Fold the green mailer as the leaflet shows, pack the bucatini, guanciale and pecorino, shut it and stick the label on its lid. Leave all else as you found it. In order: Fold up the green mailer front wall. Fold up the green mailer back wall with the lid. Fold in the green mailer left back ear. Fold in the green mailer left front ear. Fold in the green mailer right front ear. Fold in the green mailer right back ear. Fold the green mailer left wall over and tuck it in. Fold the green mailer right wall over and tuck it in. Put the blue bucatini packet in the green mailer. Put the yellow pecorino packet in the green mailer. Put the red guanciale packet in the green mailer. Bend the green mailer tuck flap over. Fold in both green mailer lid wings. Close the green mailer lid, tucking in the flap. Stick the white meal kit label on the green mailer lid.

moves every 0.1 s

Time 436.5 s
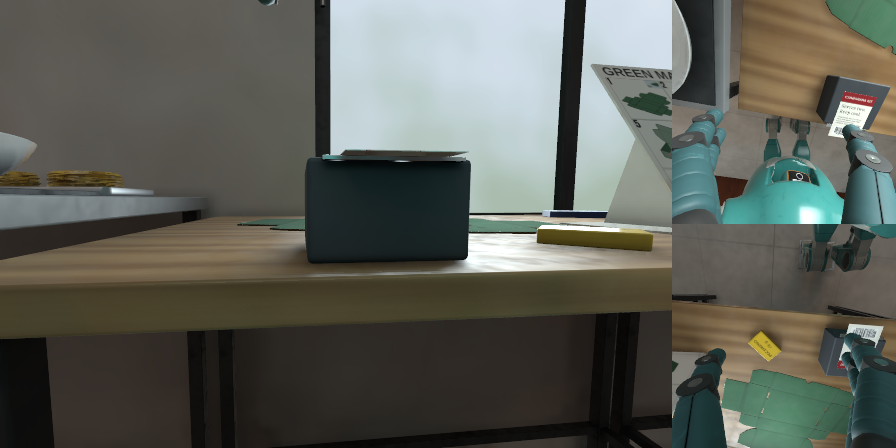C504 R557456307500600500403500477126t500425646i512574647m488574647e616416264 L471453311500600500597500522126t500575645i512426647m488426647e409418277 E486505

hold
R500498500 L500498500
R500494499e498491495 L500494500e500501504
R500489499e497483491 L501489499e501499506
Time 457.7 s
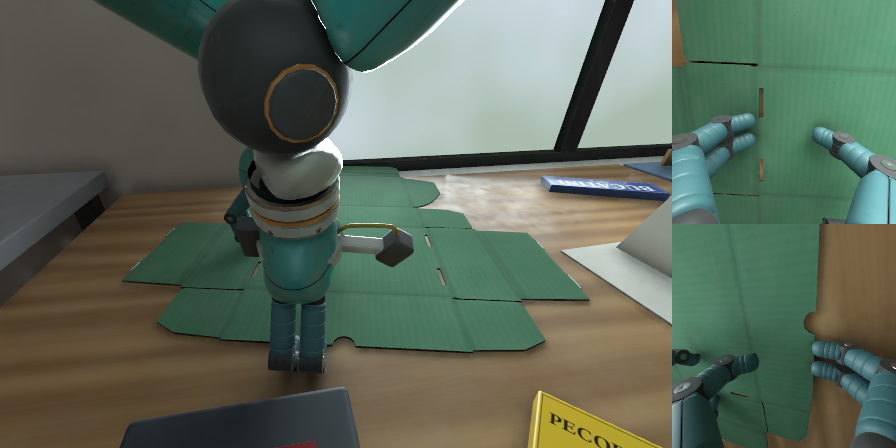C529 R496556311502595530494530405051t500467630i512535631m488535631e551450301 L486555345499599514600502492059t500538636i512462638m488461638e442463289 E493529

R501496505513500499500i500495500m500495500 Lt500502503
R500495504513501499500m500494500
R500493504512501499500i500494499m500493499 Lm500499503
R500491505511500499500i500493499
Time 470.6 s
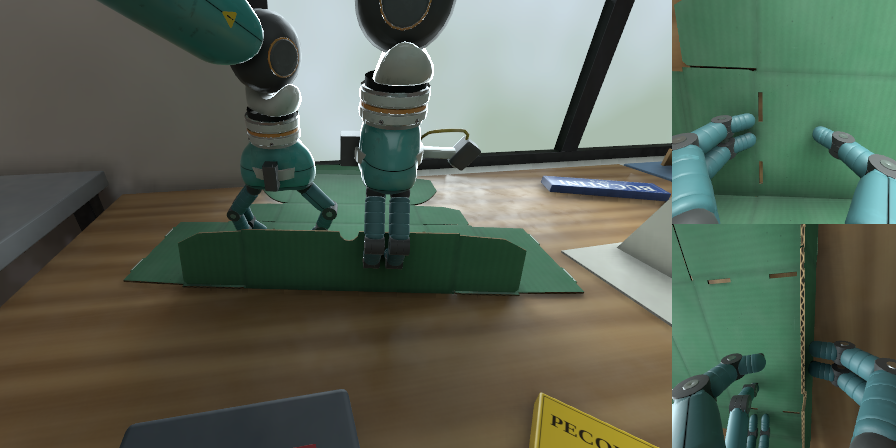C529 R515547330501599514496514401040t500474629i512532630m488532630e568441300 L486555347500599514600501494059t500539637i512462638m488462639e443463288 E493529

R492507485496500500500
R490508488496500500500t500502500
R489508491495500500500
R488507493496500500500 Lm500501500
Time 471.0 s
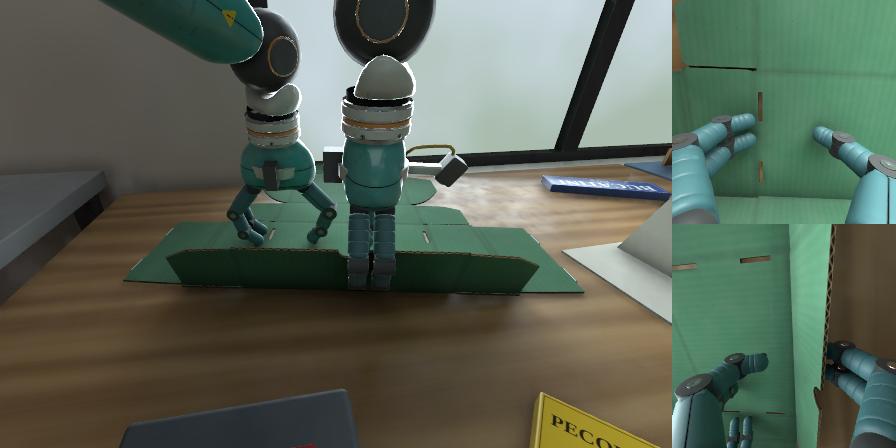C529 R511550324501600508496508400038t500476630i512532630m488532630e565444301 L486555347500599514600501494059t500539637i512462638m488462639e443463288 E493529

R489506495497500500500 L497508498
R490503497 L490493499
R492502497 L481477501500499500500t500501502
R496500497t500498499i500498500m500498500 L472466510502495489500m500499500
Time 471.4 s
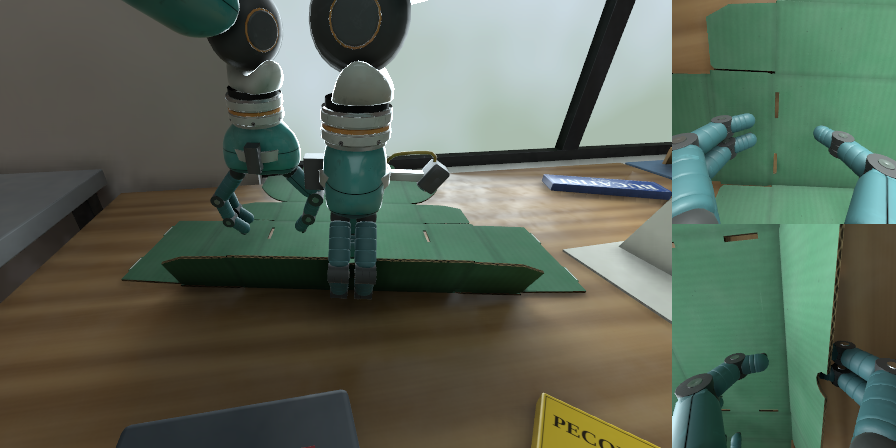C529 R507551322501600506495506400038t500476630i512532630m488532630e562445301 L481547348502599514600498495060t500540639i512462638m488463639e438459288 E493529

R499501496t500503497i500494498m500494498 L465469514501491478500t500499499
R500502496t500501500i500495500m500495500 L460476519501488470500t500499498
R500502497t500501501i500495501m500496501 L457479523502487466500
R500502497i500496501m500496501 L455479524503486465500
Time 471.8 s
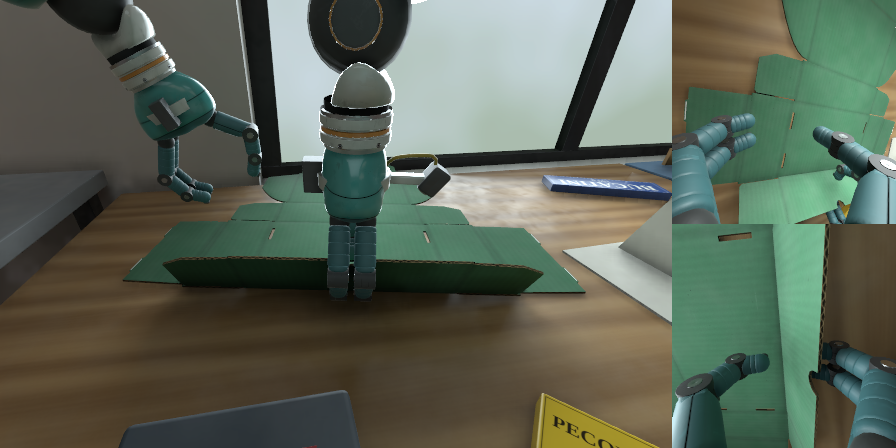C529 R507551321501600506496506400032t500477629i512526631m488527630e562445301 L464536357543588521588454512060t500539638i512462638m488462639e412461281 E493529

R500502497t500500501i500496501m500496501 L455479524503486465500
R500501498t500501500i500495500m500495500 L456480523503486465500
Rt500502500i500495500m500495500 L461483521503487468500
Rt500502500i500495500m500495500 L477491512502492481500
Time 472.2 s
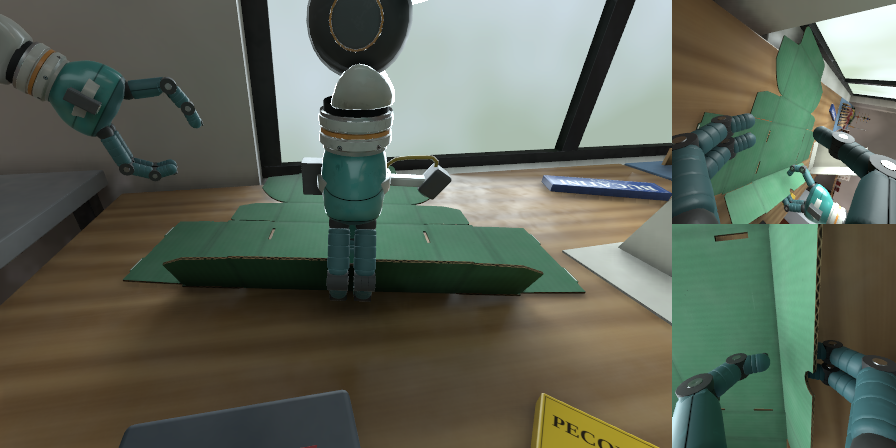C529 R507551320501600506496506400026t500478630i512521631m488522631e562445301 L446526367573558536553419524060t500539638i512462638m488462639e401476273 E493529

Rt500503500i500495500m500495500 L494499503
Ri500495500m500495500
Rt500503500i500495500m500495500 L501502500
Rt500503500i500495500m500495500
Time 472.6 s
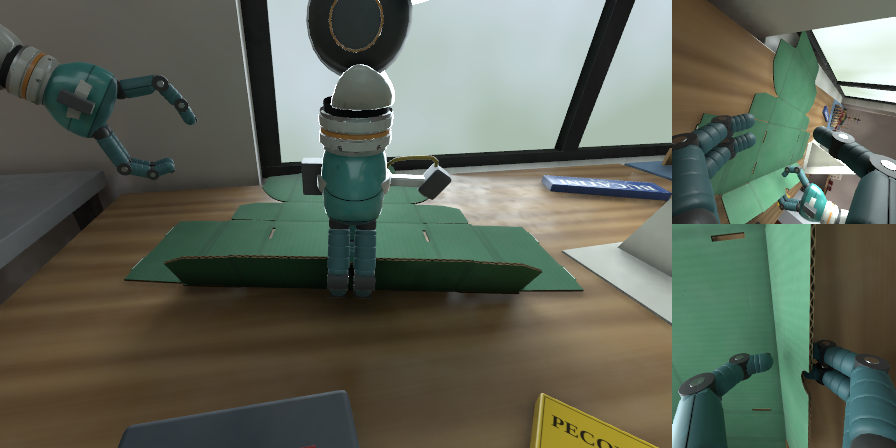C529 R507551320501600506496506400018t500481630i512516631m488516631e562445301 L446526368574557536551418524060t500539638i512462638m488462639e401478273 E493529

Rt500504500i500495500m500495500
Rt500504500i500495500m500495500
Rt500504500i500494500m500495500
R500501498t500504500i500494500m500495500 L501501500
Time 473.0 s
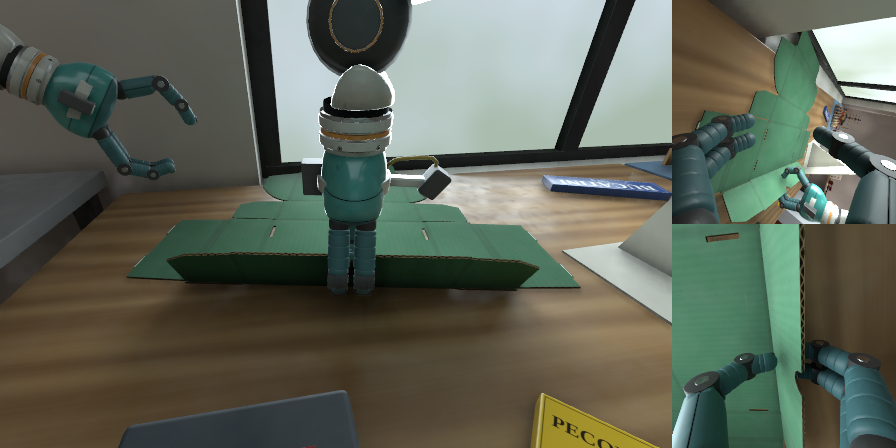C529 R507551320501600506495506400008t500485630i512510631m488511631e562445301 L446526368574557536551418524060t500539638i512462638m488462639e401478273 E493529

Rt500504500i500494500m500495500 L501502500
R500500499t500504500i500495500m500495500
Rt500505499i500496499m500495499
Rt500504497i500496497m500497498
Rt500509493i500492494m500493495
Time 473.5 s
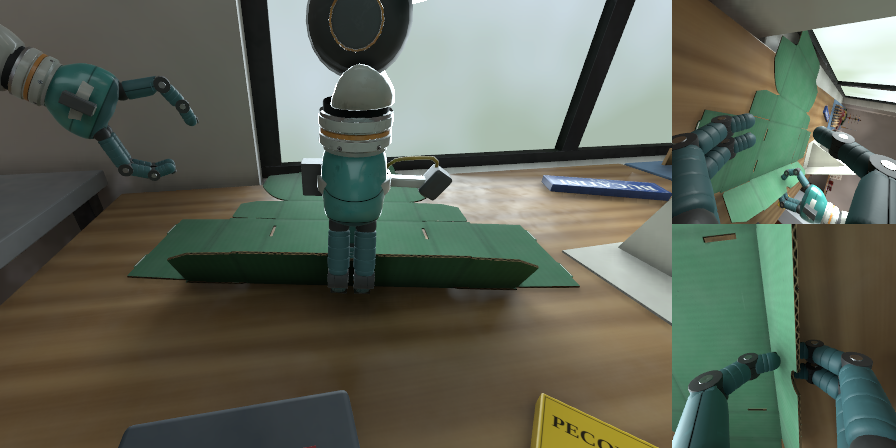C529 R507551320501600506496506400002t500488631i512507632m488507631e562445301 L446526368574557536551418524060t500539638i512462638m488462639e401478273 E493529

R500495495500499500500t500514489i500488491m500489492e499493498
R498485489500498500500e500485496
R496478485500497500500t500514491i500489494e502481496 L501500499
R496478484499496500500m500491496e502482496
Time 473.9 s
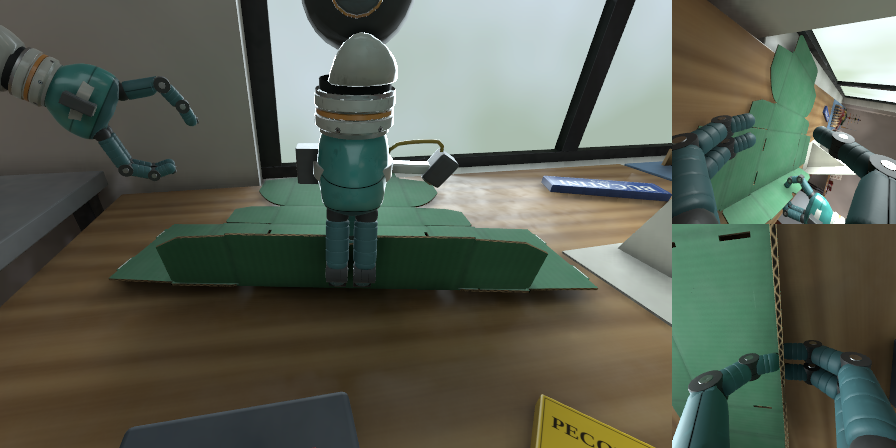C529 R506545316501600507498507400000t500489629i512504629m488504629e562439299 L447526368574557536551418524060t500539638i512462638m488462639e401478273 E493529

R495472481499495500500 L502513500
R492461476500494500500 L506526501
R492458471500493500500 L509541500
R492457472499493500500e503469486 L509542501
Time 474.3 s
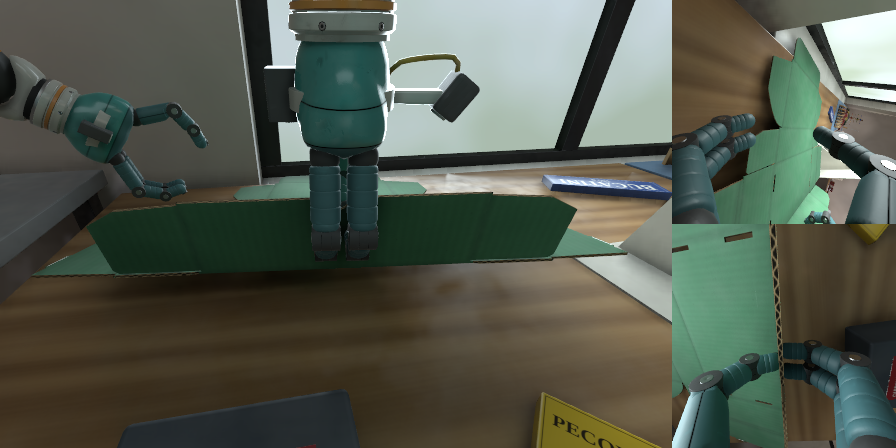C529 R503530306500600507507507400000t500489630i512504630m488504630e564428295 L449536368574557536551418524060t500539638i512462638m488462639e405484274 E493529

R494468480499495500500e502478489 L514531502500500500500
R497486491 L523516503
L529507503
L531503503
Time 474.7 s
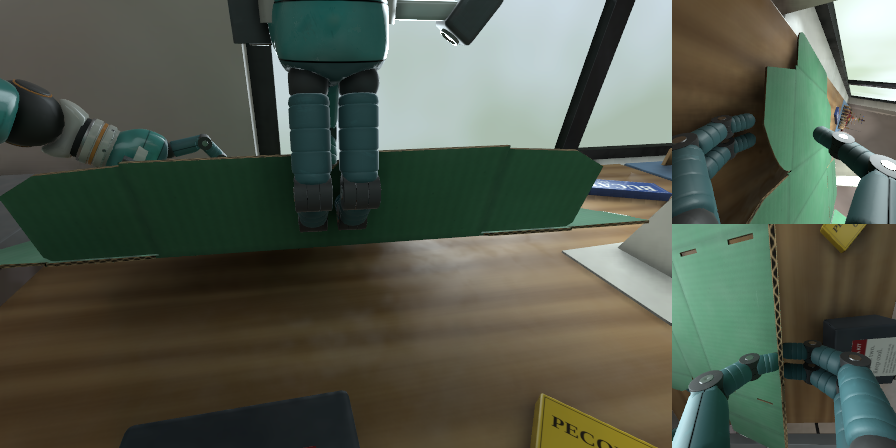C529 R501522301500600506511506401000t500490630i512504630m488504630e564422292 L458546369574557536551417524060t500539638i512462638m488462639e413489277 E493529

R500509500 L531500503
R500523500t500514490i500490495 L531500503
R500532500 L523500503
R500533501e489518508 L510500502
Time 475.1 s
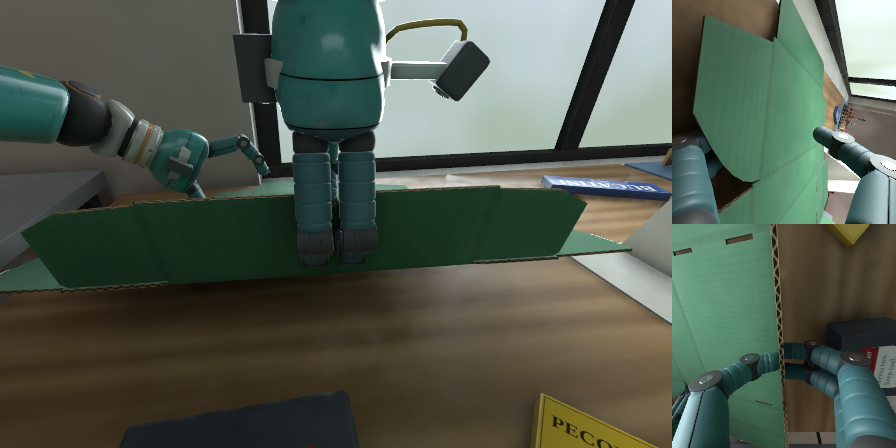C529 R501530300500600506511506401000t500490630i512504630m488504630e562428295 L471546370574557536551418524060t500539638i512462638m488462639e418490278 E493529

R500533501e488516507
R500533500 Le499497501
R500533499
R500532500
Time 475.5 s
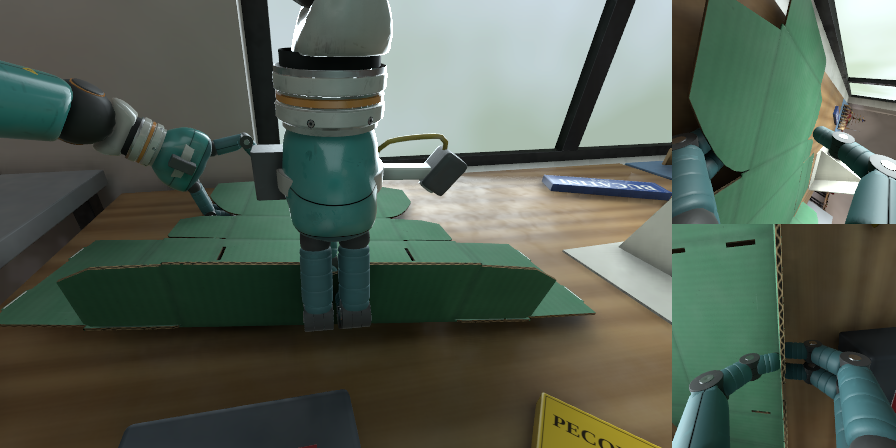C529 R501544301500600506511506401000t500490630i512505631m488504630e557435298 L471545370574557536551418524060t500539638i512462638m488462639e417488279 E493529

R500525500
R500510500 L500500500
hold
hold
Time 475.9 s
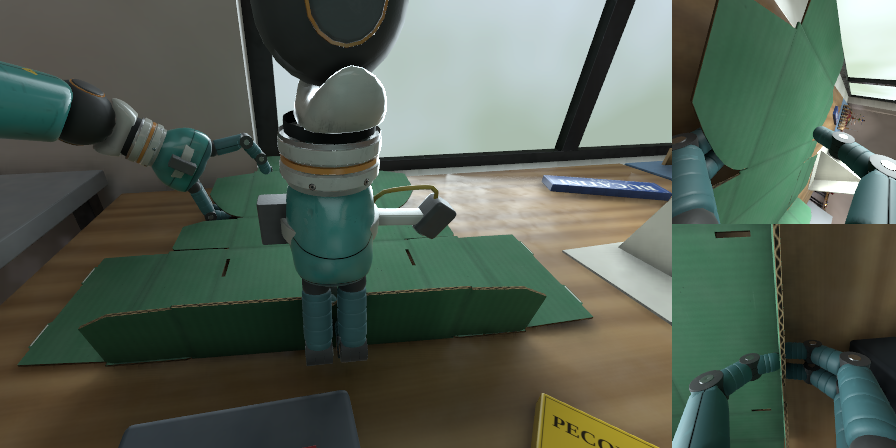C529 R501551301500600506511506401000t500490630i512505630m488504630e555440299 L471545370574557536551418524060t500539638i512462638m488462639e417489279 E493529

hold
hold
Li500500501
L499499500
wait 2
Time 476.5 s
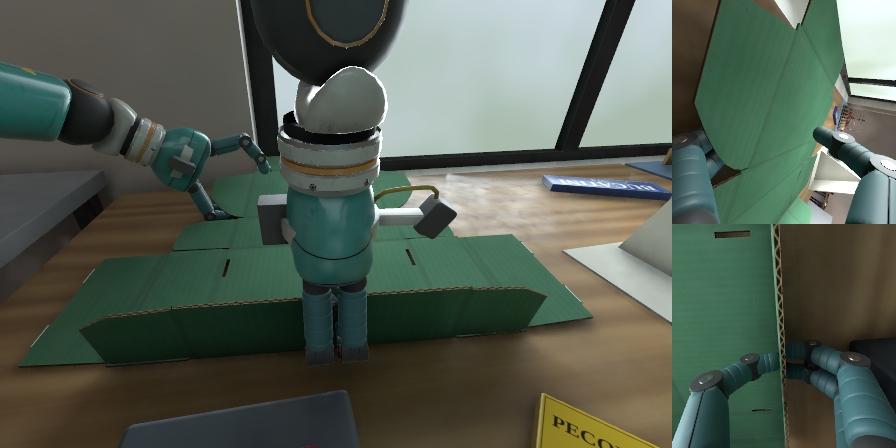C529 R501551301500600506511506401000t500490630i512505630m488504630e555440299 L471545370574557536551418524060t500539637i512462639m488462639e417489279 E493529

Rm500492496
R500501499t500507495i500495497m500496498 Li500501499
Rt500499500i500499500m500499500
R500501498t500498500i500501500m500501500
Rt500497500i500503500m500503500
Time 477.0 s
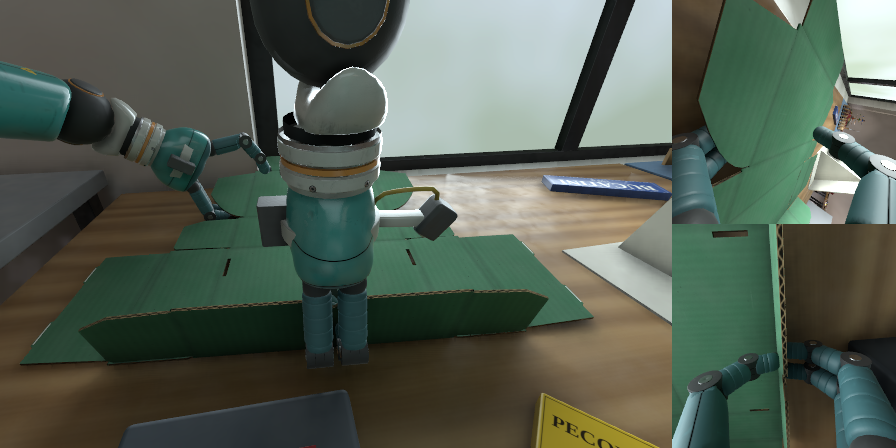C529 R501551300500600506511506401000t500488630i512505631m488505630e555440299 L471545370574557536551418524060t500539637i512462639m488462639e417488279 E493529

R500500499t500497500i500504500m500504500
R500500499t500492500i500512500m500511500
R500500499t500485500i500519500m500517500
R500497499t500480502i500523500m500521500 Li500499500m500501500
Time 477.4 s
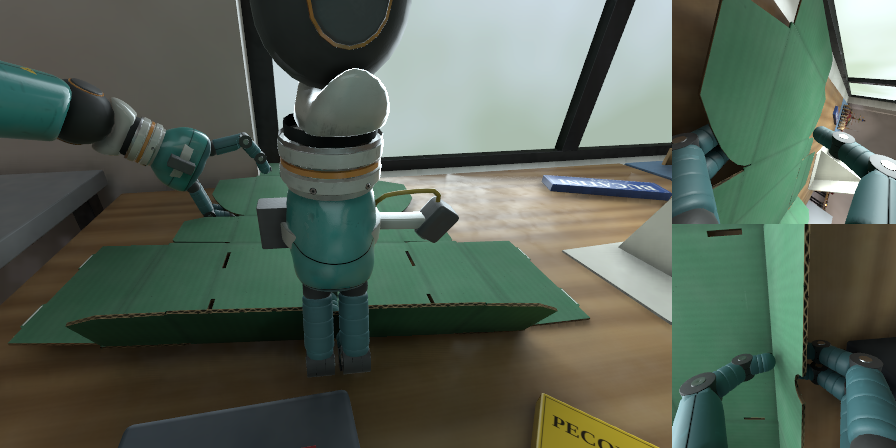C529 R501551300500600506512506401017t500480630i512515631m488514630e555440299 L471545370574557536551418524060t500539637i512463638m488462639e417488279 E493529

R500481499t500486500m500517500
R500464500t500492500m500511500e509473492
R500461501501503501500i500504500e511472491
R499468503501509502500e512480493
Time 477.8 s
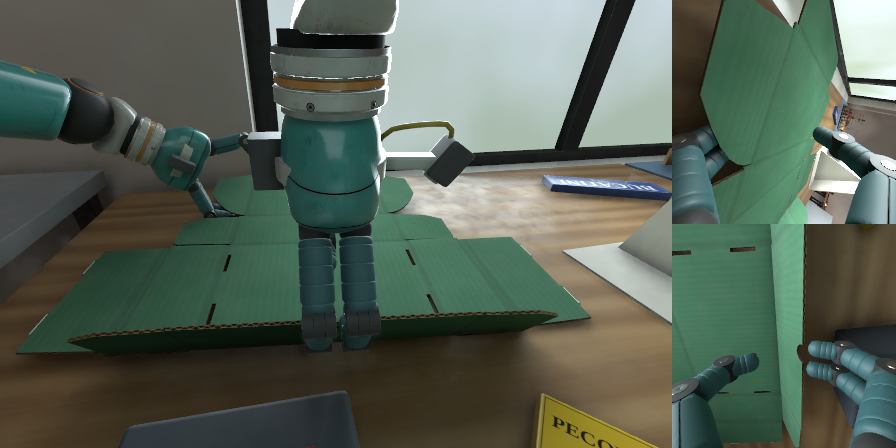C529 R501539300499600507510507401048t500466630i512532631m488531630e559431296 L471545370574557536551418524060t500539637i512462638m488462639e417488279 E493529

R498481509501522505500e511489496
R497490516503533509500t500501499e508491496
R498496518503538510500e505493497
R497498518503539511500e502494497
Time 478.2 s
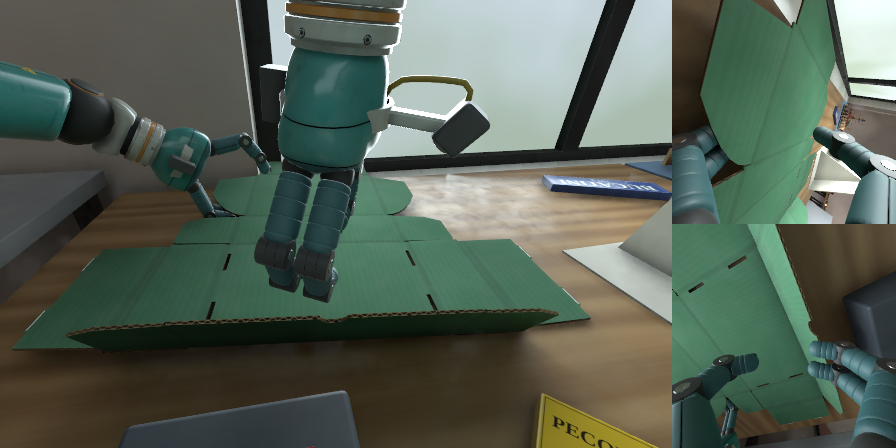C529 R500533306492599512466509407048t500467629i512532631m488531630e562426294 L471545370574557536551418524060t500539637i512462638m488462639e417488278 E493529

R497499518504539511500
R496498518504539510500
R497501517503539510500 Lm500502500
R496500518504539511500
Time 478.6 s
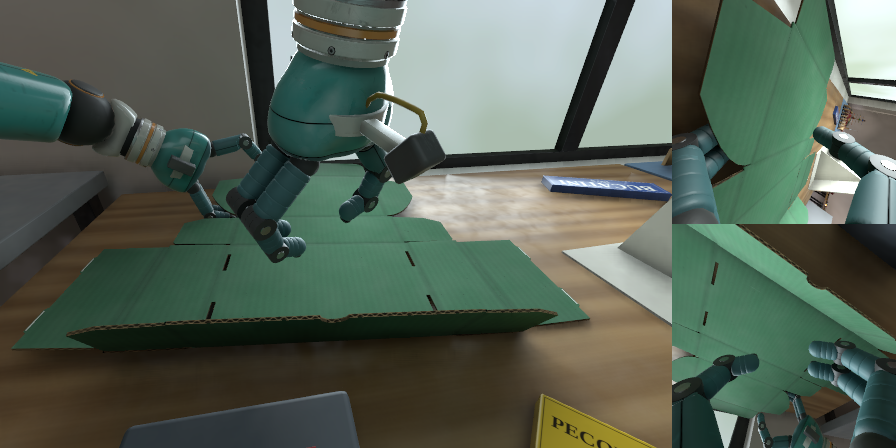C529 R499533314487596525418504443048t500467629i512532631m488531630e562426294 L471546370574557536551418524060t500539637i512462638m488462639e418489278 E493529

R496502517504539511500
R496506514503536510500
R498515509502522506500e490513505
R499523504501508502500
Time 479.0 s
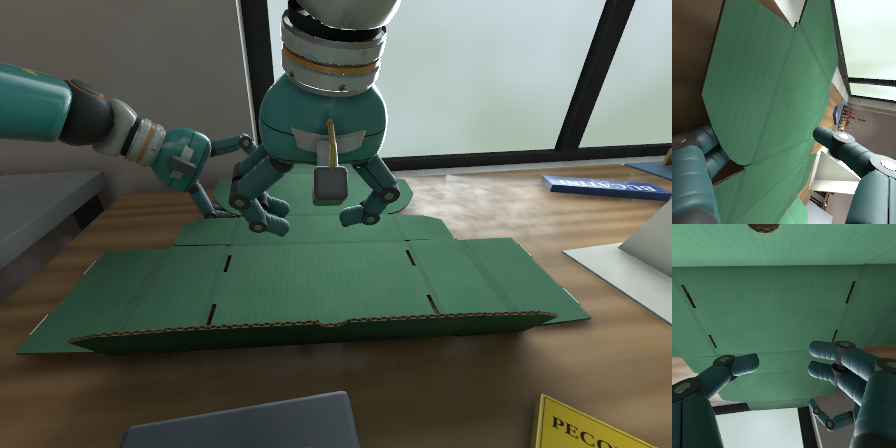C529 R497536320489593535401493487048t500467629i512532631m488531630e559430296 L471546370574557536551418524060t500539637i512462638m488463639e418489278 E493529

R500527502
R500530500
R500531500 Lm500500499
R500531500
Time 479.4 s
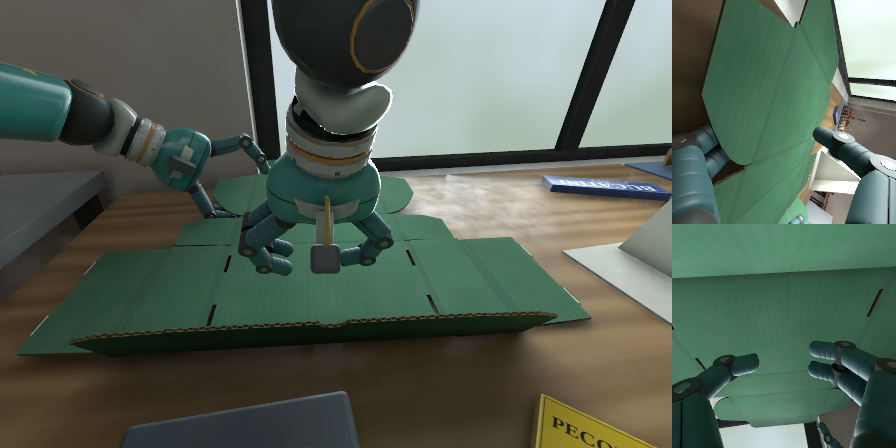C529 R497549320489593536401493488048t500467629i512532631m488531630e556441299 L471546370574557536551418524060t500539637i512462638m488463639e418489278 E493529

R501531500e493524505
R500529499
R500518500 Lm500501500
Rt500500502
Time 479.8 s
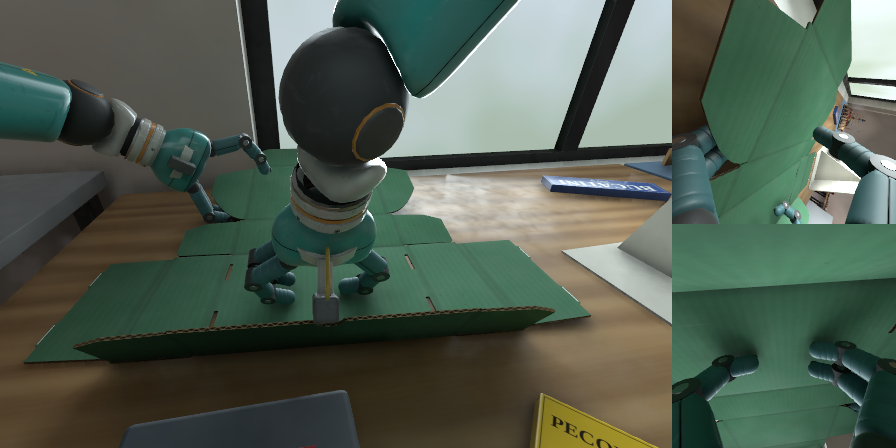C529 R497558321489592537401493488048t500467627i512532629m488531630e554448301 L471545370574557536551418524061t500539637i512462638m488460638e417489279 E493529

Lm500503500
Rt500500503i500500503
Rt500500504 Lm500504500
R501509498i500501504
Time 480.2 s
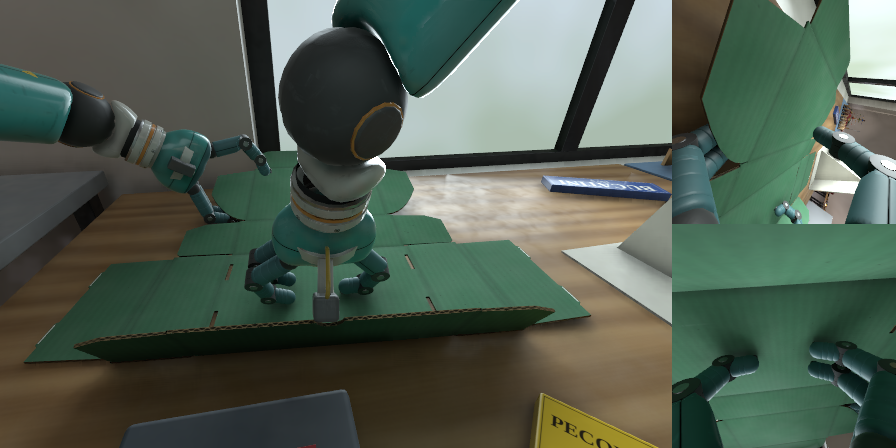C529 R497557321489593536401493488047t500467628i512532629m488531630e554448301 L471546370574557536551418524061t500539637i512462638m488460639e418489279 E493529

R501503498t500500504 Lm500504500
R501498497t500500504i500501504 L501498500501501500500
R502504492500501500500 L507492492509506500500m500504499
R503511487500503500500 L512486482519512500500
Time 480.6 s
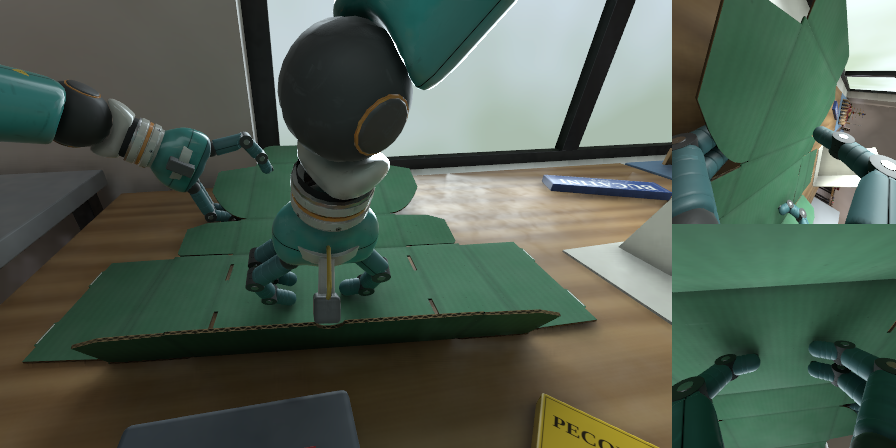C529 R497557319490592537401493490047t500468630i512532631m488531630e554447301 L472544367576553536553416513061t500539637i512462638m488460639e414489277 E493529

R503512488t500499502i500501502 L510482478525513500500m500505499
L506480479528512500500m500506499
L504480479529512501500i500501500
Rt500498502 L504482477529512502500m500507499
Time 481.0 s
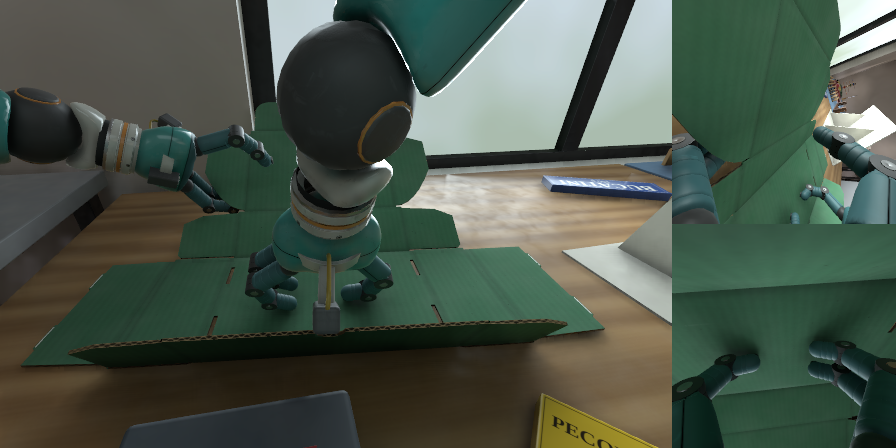C529 R498557318490592537401493491047t500468630i512532630m488531630e554448301 L475535358583538541552421467062t500539637i512461638m488460639e401494267 E493529

Ri500501503 L502485475529512503500
L501487474528513503500i500501501
L500490474525512501500m500507499
Ri500502503 L500491475521511498500i500502501
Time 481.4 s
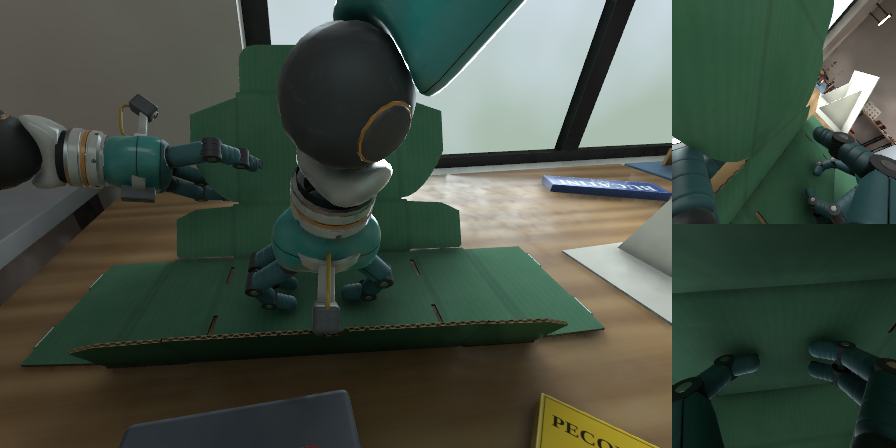C529 R498557318490592537401493491047t500467629i512532630m488531630e554448301 L475530347589523539545444431061t500539637i512461639m488461639e394503257 E493529

L500493475518510496500m500507498
L500495475516510497500
L500498475515512500500i500502500
L499500475513513504500i500500499
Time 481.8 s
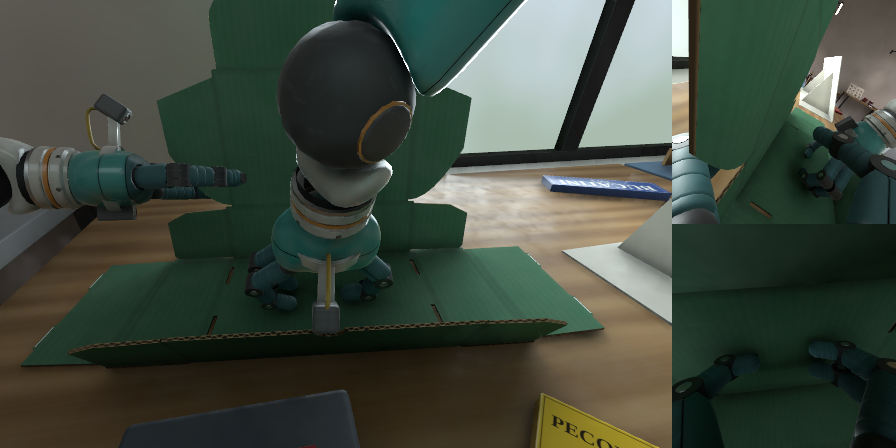C529 R497557318490592537401493491047t500467629i512532630m488531630e554448301 L474528335595512529531463413059t500539637i512463639m488463638e393511249 E493529

Rt500497503 L500503475512511508500
L500505475512508510500e487492491
Ri500502504 L501506477508505508500i500499500m500504499e486493489
L501507480503502505500m500504500e491501487
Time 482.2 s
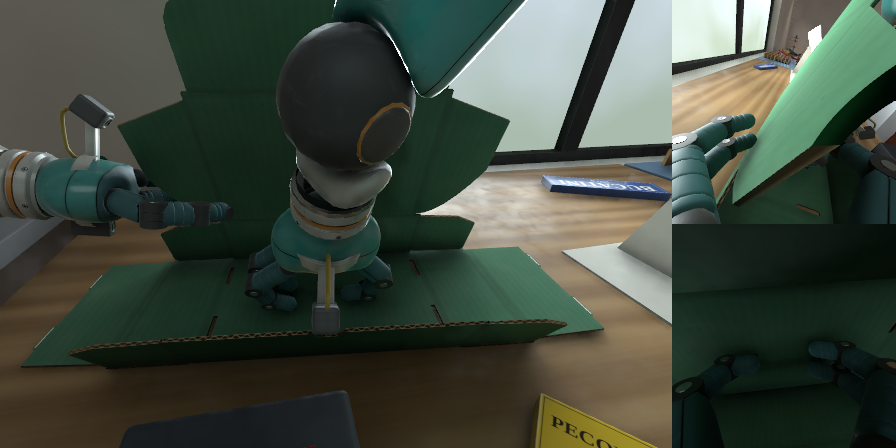C529 R497557318490592537401493491047t500467629i512532630m488531630e554448301 L475530325596520521525480405059t500539637i512463638m488464638e389508245 E493529

Ri500503504 L501509483e496509486
Rt500497502 L500507488m500503500e498508489
Rt500498502 L500501502m500503500
L499493518498500499500
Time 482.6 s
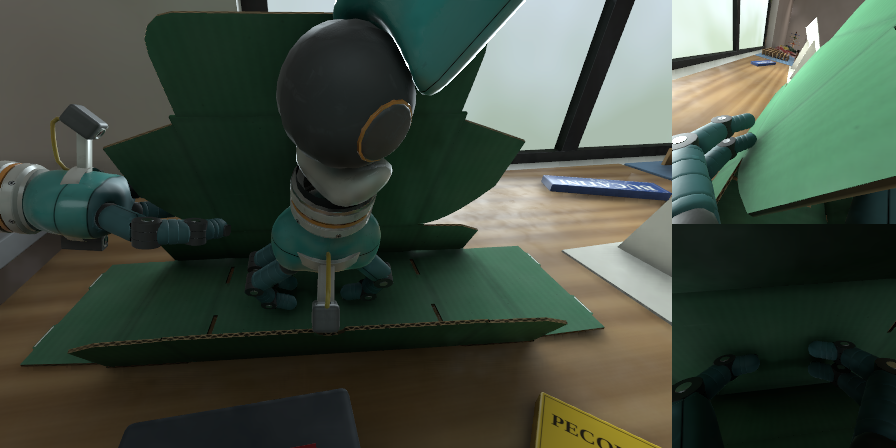C529 R497557318490592537401493491047t500467629i512531630m488531630e554448301 L475531323595521521525480405059t500540637i512462639m488464639e388511242 E493529

R502511495 L498490530493496493500
L498491537487491488500m500501500
L500496539482486490500
Ri500504503 L501500539479483496500m500499500
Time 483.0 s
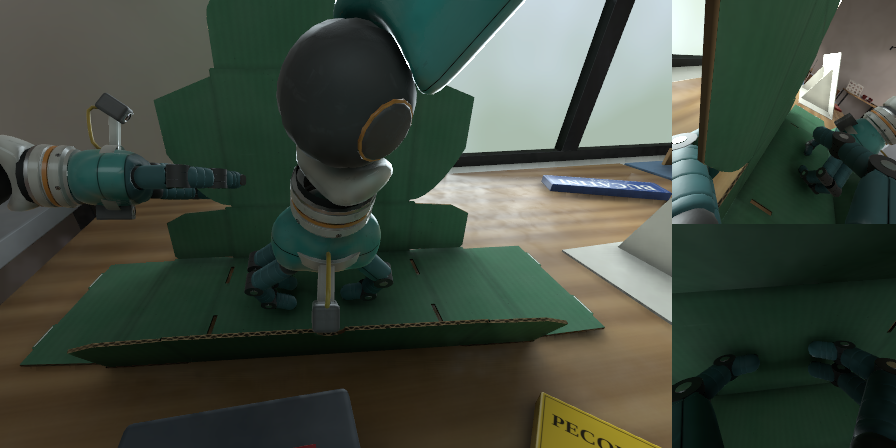C529 R497557318490592537401493491047t500467629i512531630m488531630e554448301 L475528338594515531535457417059t500539637i512462639m488465639e394511249 E493529

Rt500499502 L502504537476484501500
Ri500504504 L498506533477487503500
Ri500505504 L482505520486492502500m500498500
L467502507
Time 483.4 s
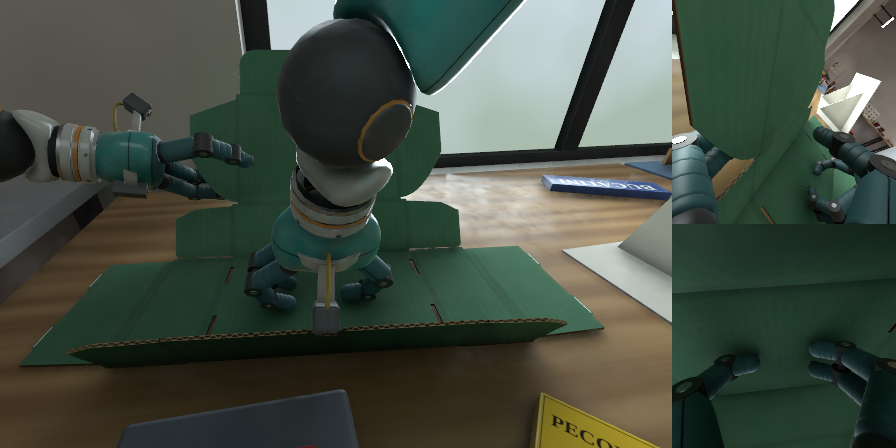C529 R497557318490592537401493491047t500468629i512532630m488531630e554448301 L470531350588527540547438437060t500539637i512462639m488463639e395504257 E493529

L459501500e488493492
L461500500
Rt500499502 L477500500
L493501500
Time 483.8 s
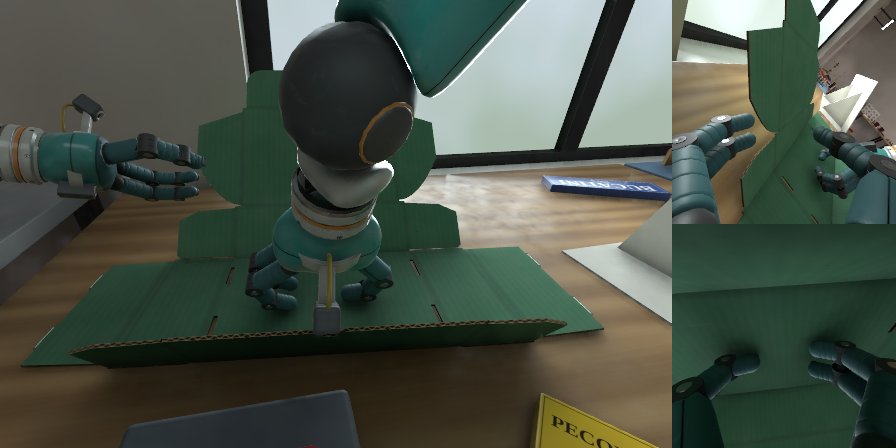C529 R498557318490592537401493491047t500468629i512532630m488531630e555448301 L457531350588527540547438437060t500540637i512462639m488462639e391502254 E493529

hold
hold
hold
R501504495 L496509498501509514500t500495495i500505493m500505493
